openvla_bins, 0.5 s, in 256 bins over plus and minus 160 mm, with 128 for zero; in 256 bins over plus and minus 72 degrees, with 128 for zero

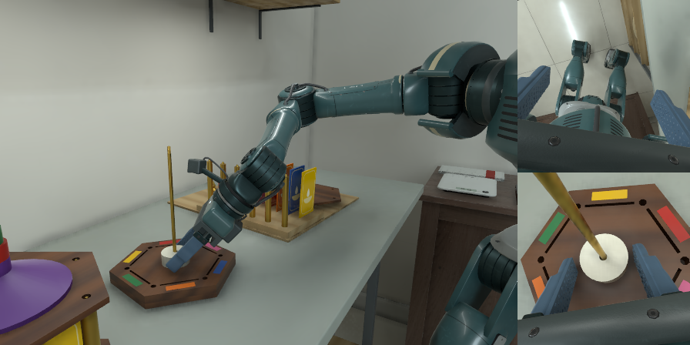R -137 141 655, -69 70 18, 0 -24 97, 61. L 238 -202 352, -1 97 26, -49 -23 84, 110. Base. Camera 345, 1 -97 -26

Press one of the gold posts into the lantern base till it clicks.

148 95 121 128 129 125 142 128 128 128 128 128 128 255 128 128 128
